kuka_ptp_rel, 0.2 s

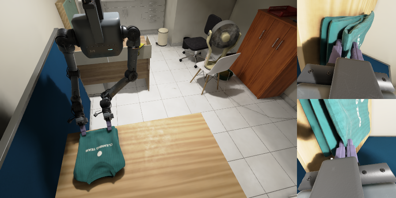R joints -12 11 -6 95 -7 -19 -78, 531 -221 848, 87 17 -46, 46 3 88, 7. L joints 14 -3 -67 66 59 -33 110, 523 -29 845, 88 8 -47, 47 3 88, 25. Torso joints 518. Base. Camera 1139 151 1838, -65 13 -75, 19 98 1

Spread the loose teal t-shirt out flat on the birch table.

R: PTP_REL {A1 -0.07, A2 0.02, A3 0.01, A4 0.02, A5 0.00, A6 0.05, A7 0.01}
R: GRIP(4.4)
L: PTP_REL {A1 0.09, A2 0.10, A3 0.18, A4 0.13, A5 -1.43, A6 0.12, A7 0.35}
L: GRIP(25.6)
